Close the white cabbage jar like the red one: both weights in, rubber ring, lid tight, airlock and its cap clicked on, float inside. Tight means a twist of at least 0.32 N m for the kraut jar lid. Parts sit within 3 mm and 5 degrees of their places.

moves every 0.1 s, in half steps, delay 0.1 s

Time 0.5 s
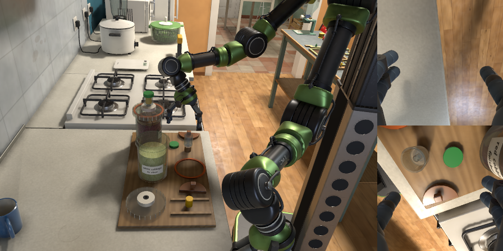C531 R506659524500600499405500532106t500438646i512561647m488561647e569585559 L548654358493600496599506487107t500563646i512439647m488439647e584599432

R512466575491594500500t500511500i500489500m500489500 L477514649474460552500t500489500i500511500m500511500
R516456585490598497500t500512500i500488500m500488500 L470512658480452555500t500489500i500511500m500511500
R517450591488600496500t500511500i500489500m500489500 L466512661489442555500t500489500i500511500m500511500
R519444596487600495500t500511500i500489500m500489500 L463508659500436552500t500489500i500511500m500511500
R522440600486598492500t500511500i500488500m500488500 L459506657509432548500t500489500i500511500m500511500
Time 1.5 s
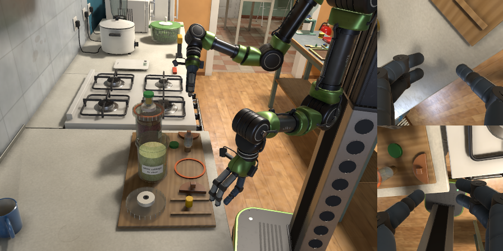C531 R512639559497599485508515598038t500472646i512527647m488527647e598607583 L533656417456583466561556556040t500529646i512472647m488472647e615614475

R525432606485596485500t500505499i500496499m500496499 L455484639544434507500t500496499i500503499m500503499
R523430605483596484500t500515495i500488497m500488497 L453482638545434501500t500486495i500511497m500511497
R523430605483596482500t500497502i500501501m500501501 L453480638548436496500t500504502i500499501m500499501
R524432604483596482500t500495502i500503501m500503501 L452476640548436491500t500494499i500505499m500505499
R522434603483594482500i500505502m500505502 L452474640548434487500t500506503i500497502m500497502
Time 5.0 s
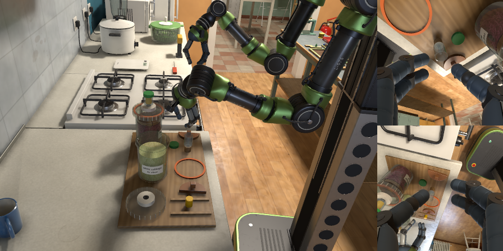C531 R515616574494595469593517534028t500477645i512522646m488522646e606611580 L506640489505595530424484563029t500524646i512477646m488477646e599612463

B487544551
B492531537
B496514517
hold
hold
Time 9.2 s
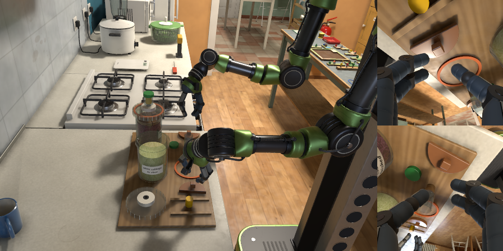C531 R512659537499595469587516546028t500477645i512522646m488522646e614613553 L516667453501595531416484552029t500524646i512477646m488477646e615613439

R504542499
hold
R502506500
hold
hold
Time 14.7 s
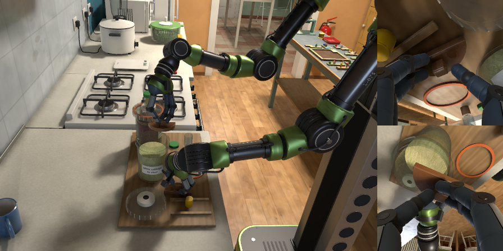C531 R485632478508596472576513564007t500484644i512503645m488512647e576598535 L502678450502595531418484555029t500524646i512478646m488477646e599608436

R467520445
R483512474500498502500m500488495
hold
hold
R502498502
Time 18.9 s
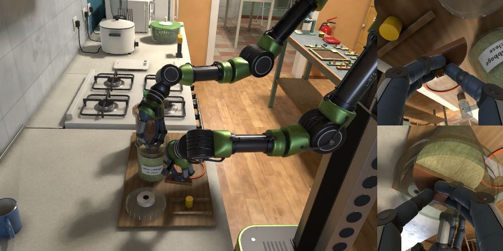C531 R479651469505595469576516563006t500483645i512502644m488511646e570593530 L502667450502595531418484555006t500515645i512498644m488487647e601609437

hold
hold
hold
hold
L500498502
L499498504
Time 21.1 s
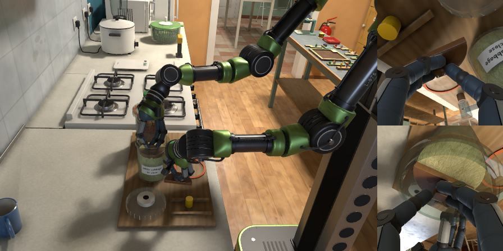C531 R479650469505595469576516563011t500481645i512504644m488514647e570593529 L502667451502595531418484555006t500516645i512498644m488487647e601609437

R502418502t500502500i500504501m500501500
R504426502i500509502
R504446502i500510501
R504468502i500507501m500501500
Rt500499501i500504501
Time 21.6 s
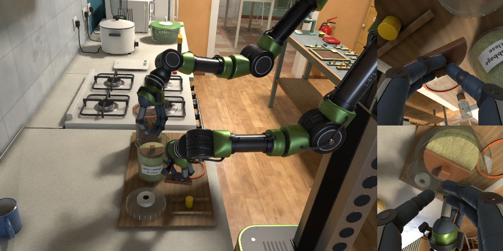C531 R479637469505595469576517563012t500484645i512512646m488515647e570593530 L502667451502595531418484555006t500516645i512499644m488487647e601609437

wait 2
Ri500501500
hold
R511498506t500492500i500508500m500508500
R526496514500496502500t500484500i500517500m500517500
R553498527501490506500t500477500i500524500m500524500
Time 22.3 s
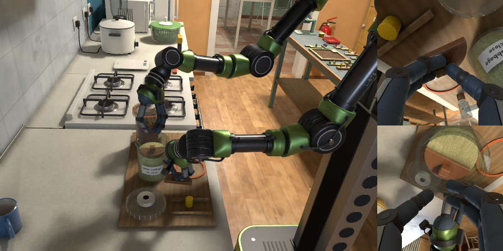C531 R479635470505595469576516563018t500482646i512517647m488516647e570593530 L502667451502595531418484555006t500516645i512499644m488487647e601609437

R583500545500482512500t500474500i500527500m500527500
R612504557502474518500t500473500i500528500m500528500 L504488499500498500500
R631510563499468522500t500473499i500528499m500528499 L505472495500494500500
R638524558503464523500t500477500i500527499m500527499 L506444489500490498500
R637546546507462521500t500483499 L502412486498486498500
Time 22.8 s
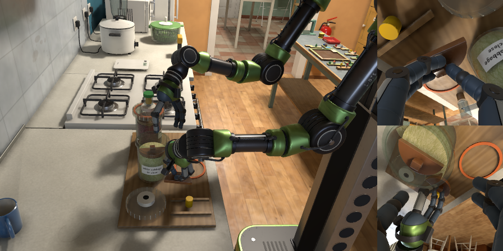C531 R494636477500595470566522572094t500444646i512555647m488555647e586604537 L502666450502595531418484555006t500516645i512499644m488487647e601609437

R617576529519468512500t500490499 L495382489497484496500
R585608511528480504500 L484360496495484495500
R549628498535486496500 L466358516495486493500
R515636492537484495500 L444370541
R497620492533480496500 L425404569497492496500
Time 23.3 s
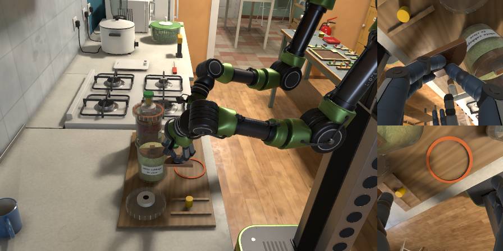C531 R515651483497598482549517585126t500426645i512573646m488573646e604611542 L501644449501596529412487546006t500516645i512499644m488487647e599608437

R487594492527476497500 L413444596497494496500
R489560494518480500500 L411482610496492498500
L419508615496492498500
L434518602498492500500
L453518581498494500500
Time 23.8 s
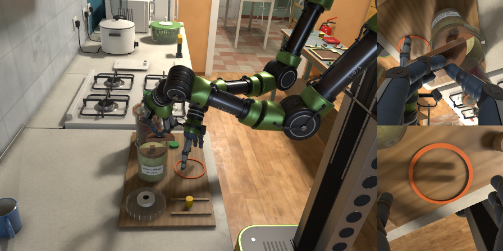C531 R513670482500600499538501593126t500426645i512573646m488573646e598609538 L484633466503596527410491542006t500516645i512499644m488488647e583600442

L473514553
L486508528
L496504512500498500500
hold
hold
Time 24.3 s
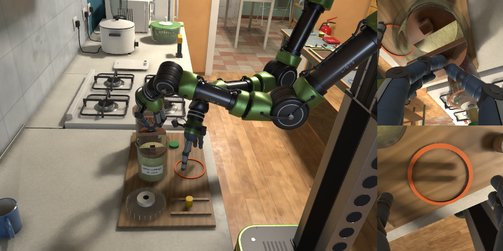C531 R513670482500600500537500593126t500426645i512573646m488573646e598609537 L477636477503597526409492540006t500516645i512499644m488488647e577597447

hold
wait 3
L504496499
hold
hold
hold
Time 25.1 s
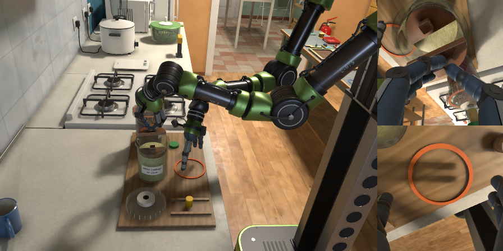C531 R513670482500600500537500593126t500426645i512573646m488573646e598609537 L478636476503596526408492539006t500516645i512499644m488488647e577597447

R502514500 L506506499505498509500
R502530500 L509518495508496515500
R502550500 L509534495508496515500
R504560501 L506546497507496511500
R502558500 L502552498
R502550502 L502554500
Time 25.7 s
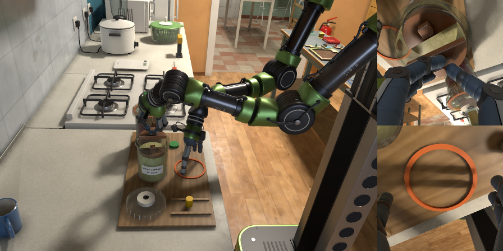C531 R513676482500600500537500593126t500426645i512573646m488573646e597608537 L478640476496595530408485537006t500516645i512499644m488488647e582600445

R502532502 L502550500
L502542500
R504504501500500500500 L502530500
R504500501 L500520502i500501500m500514494
hold
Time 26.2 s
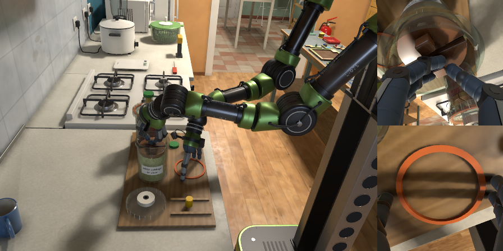C531 R513683482500600500537500593126t500426645i512573646m488573646e596608537 L478650476495595531408484536006t500516645i512499644m488488647e584601445

L500510500
Ri500500501m500500501
hold
hold
Rm500499500
Rt500505500i500496500m500496500 Lt500493498m500511496
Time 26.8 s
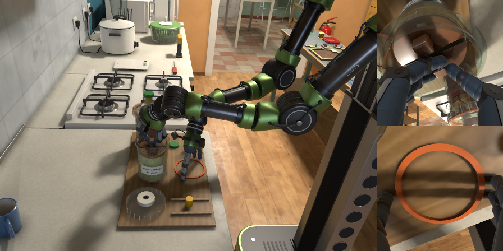C531 R514683482500600500537500593126t500426645i512573647m488573647e595608536 L478651476495595530408484536005t500516645i512500644m488488646e583600445

Rt500513501i500489500m500489500 Lt500498499m500504499
Rt500513500m500488500 Lt500501500i500499500m500499500
Rt500512500i500489500m500489500 Lt500502500i500497500m500498500
Rt500499500i500500501m500500501 Lt500502500m500498500
Rt500500501i500498501m500499501 Lt500502500
Rt500502501i500496501m500497501 L502502498t500501500i500497501
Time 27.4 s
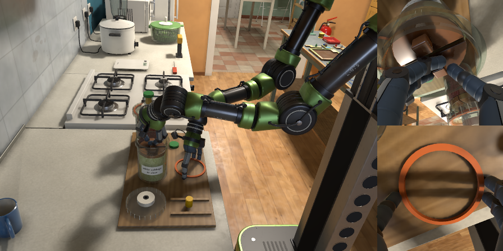C531 R514683482500600500537500593109t500438645i512565646m488564646e595608536 L478651476495595530408484536009t500518646i512499644m488485647e583600445

Rt500505500m500495500 L502488498t500498500
L502470498i500497501m500500499
L502440498t500498500i500496501
Ri500495501 L504418501i500498500
Rt500502501i500494501m500496501 L504418501i500493501
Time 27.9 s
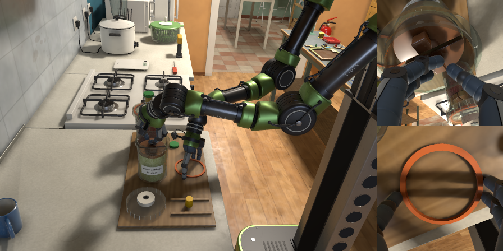C531 R513682482500600500537500593107t500440645i512564647m488563647e595608536 L477648476495595531408484536010t500517645i512496644m488485646e583600445

L504434502i500491501
Rt500503501i500496501 L504458502i500491502
R502498500t500503500
R502484500i500497500 Lm500500501
R502466500
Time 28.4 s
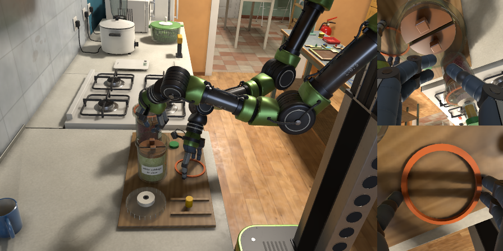C531 R513682482500600500537500593104t500441646i512562647m488562647e595608536 L478636476495595531408483536014t500517645i512486646m488485646e582600445

R502452500m500497500 L502498500i500499500
R502448500t500502500i500498500
R504462501i500498500m500498500
Rt500503500i500498500m500498500
Ri500498500
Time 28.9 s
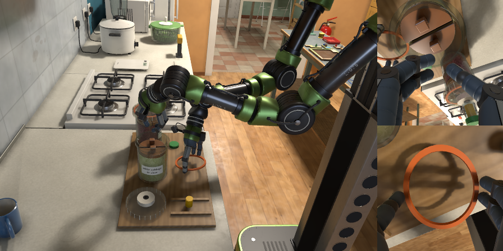C531 R513675482500600500537500593098t500443646i512559647m488559647e597608537 L478636476495595531408483536015t500517645i512485646m488485647e582600445

R500496500i500498500m500497500
Rt500502500i500498500m500497500
Rt500503500i500498500m500497500
Ri500498500m500497500
Rt500503500i500498500m500497500
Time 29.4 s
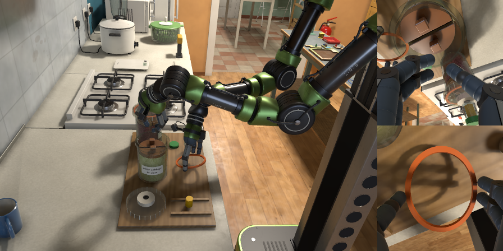C531 R513674482500600500537500593094t500446646i512556647m488557647e597608537 L478636476495595531408483536015t500517645i512485646m488485647e582600445

hold
hold
Ri500499500m500498500
Rm500498500
hold
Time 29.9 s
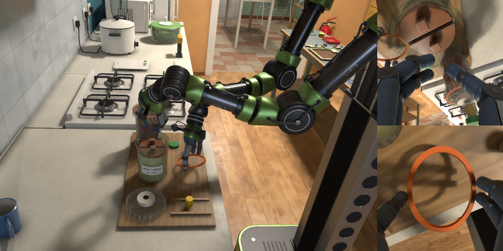C531 R513674482500600500537500593090t500448646i512555647m488555647e597608537 L478636476495595531408483536015t500517645i512485646m488485647e582600445

hold
R504480501500502500500 L500494482494500497500t500508500i500491500m500492499
R506456503500506500500 L499490460491498495500t500517500i500483500m500483499
R507416509500510500500 L496492423485496492500t500524500i500476500m500476500
R506382513498516500500 L494500392481492491500t500519500i500480500m500480500
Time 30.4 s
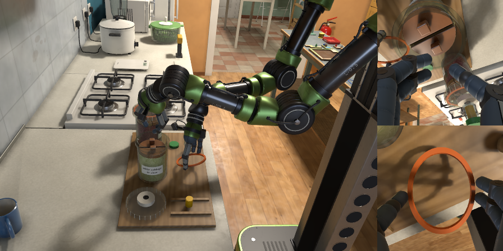C531 R513672482500600500538500592089t500448646i512554647m488554647e597609537 L478635474496596529408485537029t500524646i512478646m488478646e581599445

R502356518498518502500 L495526370478492495500
R494344517498518502500 L495554364476492497500m500494500
R468346510498514504500 L498588375476498499500
R436362496 L502612391476502501500t500501500
R400406475498498502500 L506624408476508499500
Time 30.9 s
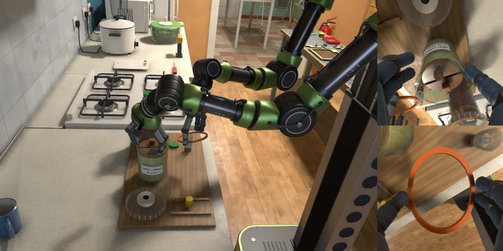C531 R512646485499600498548502588089t500448646i512554647m488554647e598609538 L476642450499599515406493534067t500542646i512458646m488458647e580598439

R372452459498490500500 L508624422478510499500
R362492448498482500500 L507602442482508500500
R368516447498480500500 L507574459486506500500
R395522456498482502500 L507542477
R425520468498486502500
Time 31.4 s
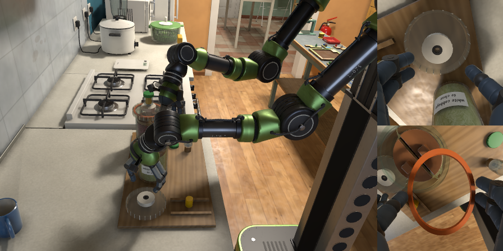C531 R489636477499600497542503591089t500448646i512554647m488554647e575596529 L477664435500600502408499539068t500543646i512458646m488458647e579598436

R460512483
hold
R496502499 L502496502
hold
hold
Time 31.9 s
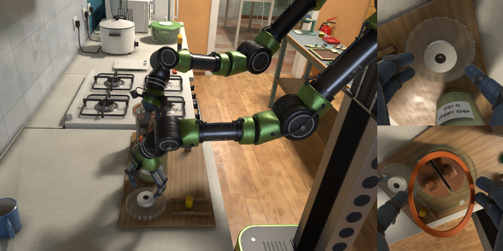C531 R479638473499600496537504593089t500448646i512554647m488554647e566588526 L477667433500600500408500540068t500543646i512458646m488458647e579598436

hold
hold
hold
R504512502 L503518504
R503526504498500502500 L503540504500502500500
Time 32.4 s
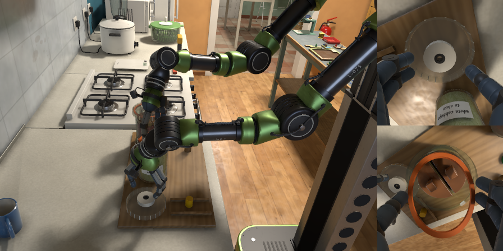C531 R479639473499600496537504593089t500448646i512554647m488554647e566588526 L477667433500600500408500540068t500543646i512458646m488458647e579598436

R503534504 L503556506
R503532504 L503558504
R502520502 L504542502
hold
hold
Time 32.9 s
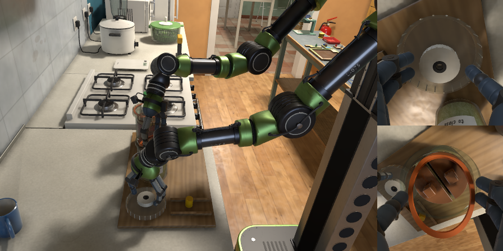C531 R479644473498600495537505593089t500448646i512554647m488554647e567589526 L477676434500600500409500541068t500543646i512458646m488458647e577596436

hold
hold
Rt500495500i500501500m500502500
hold
hold
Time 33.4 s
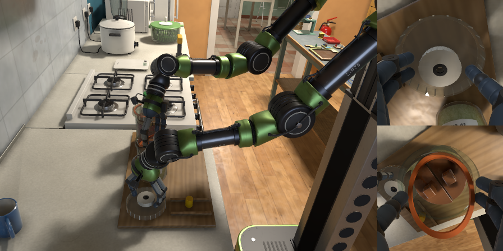C531 R479644473498600495537505593091t500447646i512554647m488554647e566589526 L477677434500600500409500540068t500543646i512458646m488458647e576596435

R504500502500500500500t500493500i500508500m500509500 Lt500495500i500505500m500505500
Rt500484500i500517500m500518500
Ri500520499m500519499 Lt500495500i500505500m500505500
Rt500492499i500510499m500508499 Lt500495500i500505500m500505500
Ri500501500m500499500 Lt500495500i500505500m500505500
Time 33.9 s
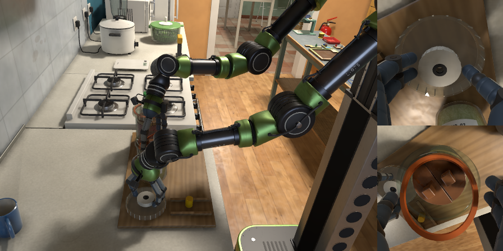C531 R479645473498600496537505593124t500430646i512570647m488571647e567589526 L477677434500600500409500541059t500538646i512462646m488462647e576596436

Rt500501500i500496501 Lt500495500i500505500m500505500
Lt500498500i500505500m500505500
Lt500501500i500505500m500501500
Lt500494499i500503500m500504499
Lt500487497i500507499m500508498
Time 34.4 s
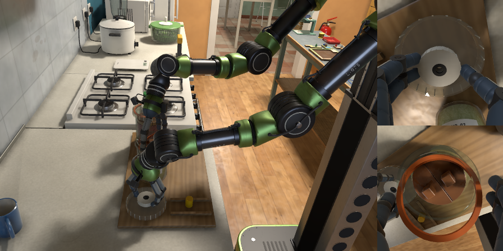C531 R479645473498600496537505593124t500429645i512570647m488570647e567589526 L477677434500600500409500541051t500535646i512468647m488467647e576596436

Lt500480495i500511497m500513497
Lt500482495i500512497
R502498500 L502490502i500513497m500514497
R501496496 L502472502
R499496492 L502456502
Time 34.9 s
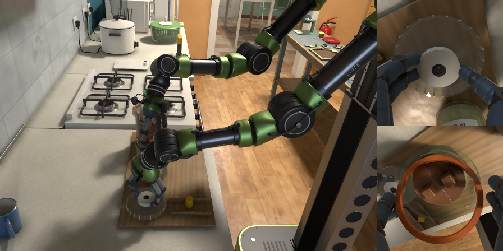C531 R479645473498600496537505593124t500429645i512570647m488570647e567589526 L477677434500600500409500541047t500532645i512468646m488467646e576596436

R498494488 L502446502
R497496490 L504452501
L504468501
R502496500 L504482501
R507490509
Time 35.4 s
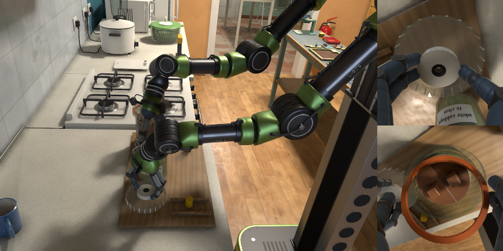C531 R478644471498600496537505593124t500429645i512570647m488570646e565587525 L477669434500600500409500541047t500532645i512468646m488468646e579598436

R508474513502500500500
R508448515504500499500
R507430511506500497500
R505426509506500497500
R503442504
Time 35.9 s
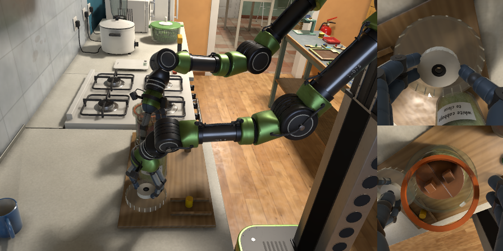C531 R479638473499600497537503593124t500429645i512570647m488570647e566588525 L477668434500600500409500541047t500532645i512468646m488468646e579598436

R503464504
R504482502
hold
hold
hold
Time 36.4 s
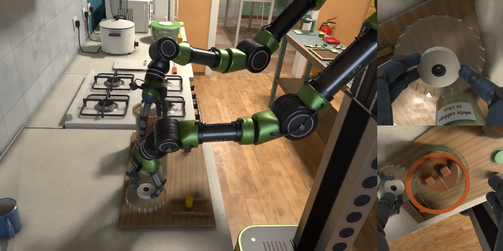C531 R479631473500600499537501593124t500429645i512570647m488570647e565587525 L477668434500600500409500541047t500532645i512468646m488468646e579598436

hold
hold
hold
hold
hold
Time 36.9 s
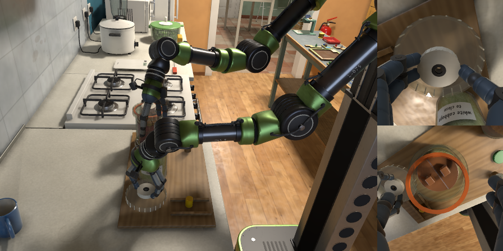C531 R479631473500600499537501593124t500429645i512570647m488570647e565587525 L477668434500600500409500541047t500532645i512468646m488468646e579598436

hold
hold
Rt500497500i500503500m500502500
Rm500503500
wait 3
R504510499501500504500
R504526497503502508500
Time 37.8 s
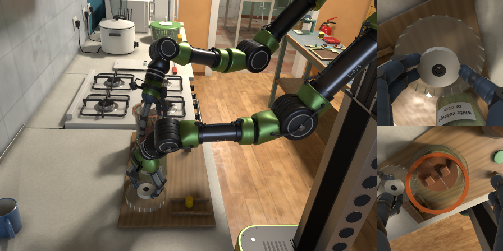C531 R479631473500600499537501593126t500426645i512573647m488573646e565587525 L477668434500600500409500541047t500532645i512468646m488468646e579598436

R507548495504502513500
R505564495
R506568497503500508500
R504558501
R504540502 L502498502
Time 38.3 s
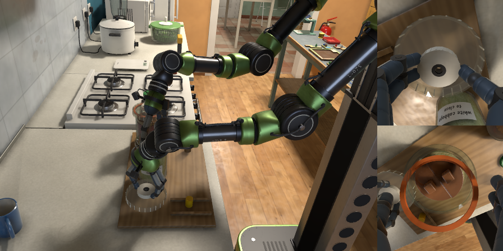C531 R479641472494600502537501593126t500426645i512573647m488573646e568589524 L477668434500600500409500541047t500532645i512468646m488468646e579598436

hold
hold
hold
hold
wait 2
Rt500503500i500498500m500497500
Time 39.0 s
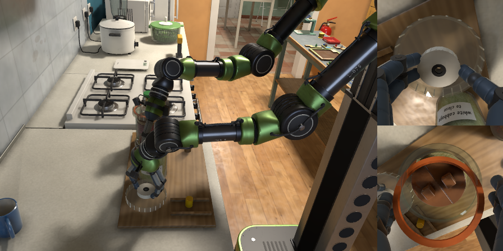C531 R480645472493600502537501593126t500426645i512573647m488573646e569590525 L477668434500600500409500541047t500532645i512468646m488468646e579598436

Rt500511500i500490500m500489500
Rt500512500i500489500m500488500
Rt500498500i500490499m500489500
Ri500491500m500496500
Rt500507501i500501500m500499500
Rt500510501i500502501m500499501
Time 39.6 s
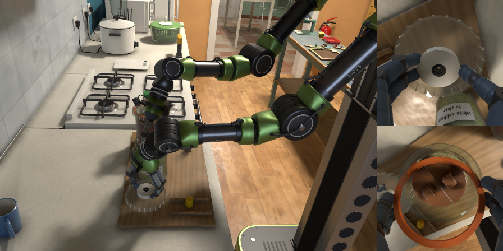C531 R480645472493600502537501593116t500428645i512560647m488561646e569590525 L477668434500600500409500541047t500532645i512468646m488468646e579598436

R502498500t500509501
Rt500506501m500497501
hold
R503498504
hold
hold
